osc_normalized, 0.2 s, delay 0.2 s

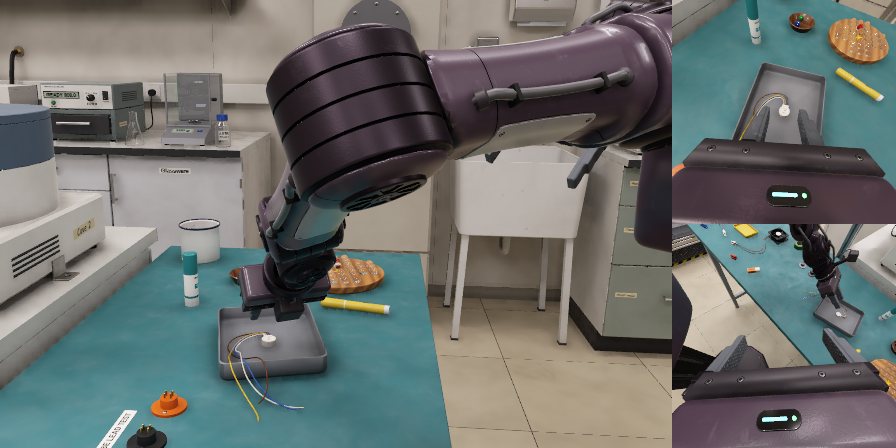R 304 34 1141, 1 75 -67, 98 13 16, 110. L 534 303 928, 70 -27 -65, -35 -94 2, 40. Camera -157 774 1272, 73 -63 -25, -65 -76 1

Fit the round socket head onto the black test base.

[0.000, 0.000, 0.000, 0.000, 0.000, 0.000, -1.00, 0.007, -0.008, -0.020, 0.006, -0.002, -0.006, 0.26]
